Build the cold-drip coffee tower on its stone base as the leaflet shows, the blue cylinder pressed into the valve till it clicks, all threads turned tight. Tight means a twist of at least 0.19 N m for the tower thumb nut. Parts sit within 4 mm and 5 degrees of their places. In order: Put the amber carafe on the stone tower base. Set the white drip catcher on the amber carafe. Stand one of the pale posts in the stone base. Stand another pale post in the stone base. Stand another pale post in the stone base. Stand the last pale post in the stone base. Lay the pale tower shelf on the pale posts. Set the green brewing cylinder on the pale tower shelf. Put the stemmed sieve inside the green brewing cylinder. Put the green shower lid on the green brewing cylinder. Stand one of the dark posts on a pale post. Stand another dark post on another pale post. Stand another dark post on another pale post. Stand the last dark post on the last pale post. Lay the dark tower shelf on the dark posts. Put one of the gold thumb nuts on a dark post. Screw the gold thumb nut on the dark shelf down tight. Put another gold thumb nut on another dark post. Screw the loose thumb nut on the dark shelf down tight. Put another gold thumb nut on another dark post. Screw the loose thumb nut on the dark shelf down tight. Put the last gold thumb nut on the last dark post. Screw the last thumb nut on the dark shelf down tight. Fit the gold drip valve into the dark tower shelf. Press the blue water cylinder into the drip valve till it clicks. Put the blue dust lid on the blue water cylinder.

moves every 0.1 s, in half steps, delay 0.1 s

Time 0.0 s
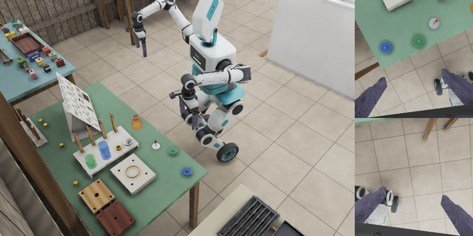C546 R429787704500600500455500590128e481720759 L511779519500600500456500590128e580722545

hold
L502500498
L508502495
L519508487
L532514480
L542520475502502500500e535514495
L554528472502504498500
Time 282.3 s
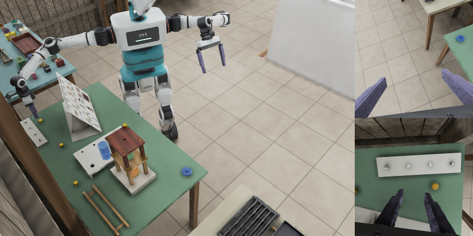C546 R268813572500600500449500586048e303728636 L549747588523587456411500454128e571716677

R502500498 L502500500 B500500477
R502500496 B500500491
R502500496 L504500502
hold
hold
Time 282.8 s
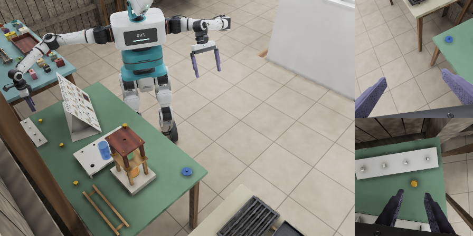C546 R260813585500600500456500590048e300728646 L542747579520587454408500461128e570716667

hold
hold
hold
R500524502500492500500
R500554502500482500500
R498580502500474500500
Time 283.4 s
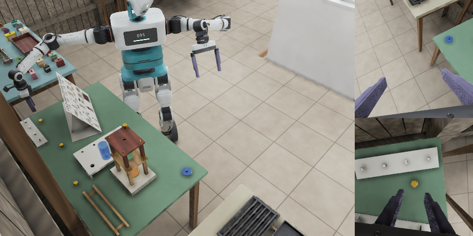C546 R260815585500600500454500589048e300728646 L542747580520586454408500461128e570716667

R498590502500472500500
R496574504500476500500
R496550502498482500500
R498526500
R500508500500498502500
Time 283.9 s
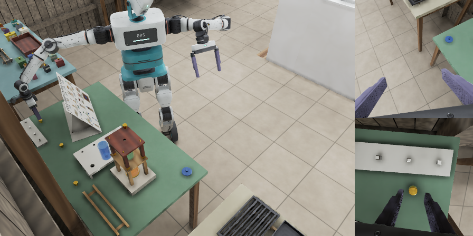C546 R260835585501600500435500576048e303728633 L542747579520586454408500461128e570716667

hold
hold
R500518498
R500538498
R500542498
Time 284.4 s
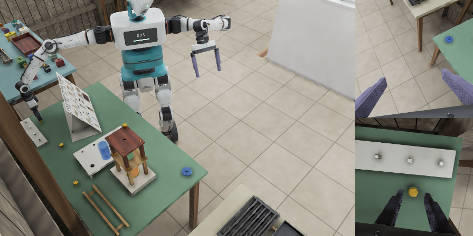C546 R260837585500600500435500576048e304728630 L542747580520586454408500461128e570716667

R500536498498500500500e512524479
R502520498e505516492
R500506500e500506500
hold
R500500500500498500460
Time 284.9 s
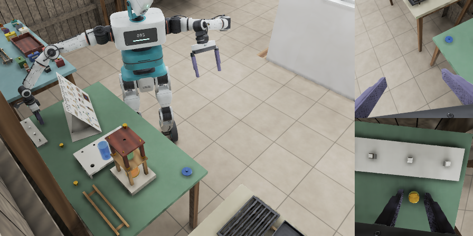C546 R260845585500600499435500576048e306733625 L542747579520586454408500461128e570716667

R500500500500498500460
R500500500500500500460
hold
R500500500
hold
hold
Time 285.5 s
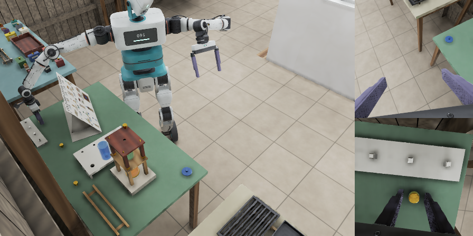C546 R260845585500600499434501575042e306733625 L542747579520586454408500461128e570716667

R500500500500500500469
hold
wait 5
R500472502
R502442500500494500500
R512412497500478498500
